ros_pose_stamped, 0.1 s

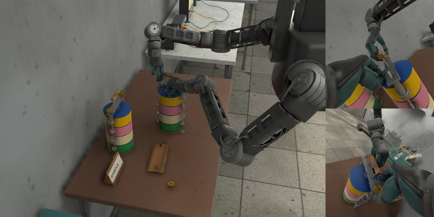R 570 -268 275, 0 0 -100, -20 98 0, 28, tips 15 25 124, 24 68 125, 6 68 125, -10 40 65. L 507 -172 239, 40 -26 -88, -75 45 -47, 0, tips 17 -49 119, 26 -54 126, 5 -41 120, -10 -42 57. Base. Camera 430 1193 1125, 7 -81 -58, -100 -8 -1
right_pose: {position: {x: 0.5696, y: -0.2678, z: 0.2754}, orientation: {x: -0.100, y: 0.995, z: 0.002, w: 0.000}}
right_gripper: {position: 0.0281}
right_thumb: {thumb_x: 0.0154, thumb_y: 0.0252, thumb_z: 0.1242}
right_index: {index_x: 0.0240, index_y: 0.0681, index_z: 0.1251}
right_middle: {middle_x: 0.0063, middle_y: 0.0684, middle_z: 0.1253}
right_ring: {ring_x: -0.0099, ring_y: 0.0401, ring_z: 0.0652}
left_pose: {position: {x: 0.5068, y: -0.1721, z: 0.2385}, orientation: {x: -0.475, y: 0.845, z: -0.217, w: 0.114}}
left_gripper: {position: 0.0000}
left_thumb: {thumb_x: 0.0167, thumb_y: -0.0495, thumb_z: 0.1192}
left_index: {index_x: 0.0260, index_y: -0.0536, index_z: 0.1264}
left_middle: {middle_x: 0.0050, middle_y: -0.0414, middle_z: 0.1196}
left_ring: {ring_x: -0.0099, ring_y: -0.0421, ring_z: 0.0574}
base: {forward: 0.0000, left: 0.0000, turn_left: 0.000}

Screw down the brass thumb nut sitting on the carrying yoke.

right_pose: {position: {x: 0.5669, y: -0.2692, z: 0.2748}, orientation: {x: -0.100, y: 0.995, z: 0.001, w: 0.000}}
right_gripper: {position: 0.0277}
right_thumb: {thumb_x: 0.0151, thumb_y: 0.0247, thumb_z: 0.1241}
right_index: {index_x: 0.0240, index_y: 0.0679, index_z: 0.1251}
right_middle: {middle_x: 0.0063, middle_y: 0.0680, middle_z: 0.1253}
right_ring: {ring_x: -0.0102, ring_y: 0.0403, ring_z: 0.0647}
left_pose: {position: {x: 0.5036, y: -0.1727, z: 0.2224}, orientation: {x: -0.475, y: 0.849, z: -0.202, w: 0.113}}
left_thumb: {thumb_x: 0.0138, thumb_y: -0.0419, thumb_z: 0.1218}
left_index: {index_x: 0.0249, index_y: -0.0502, index_z: 0.1256}
left_middle: {middle_x: 0.0046, middle_y: -0.0494, middle_z: 0.1240}
left_ring: {ring_x: -0.0099, ring_y: -0.0413, ring_z: 0.0598}
base: {forward: 0.0000, left: -0.0001, turn_left: 0.000}
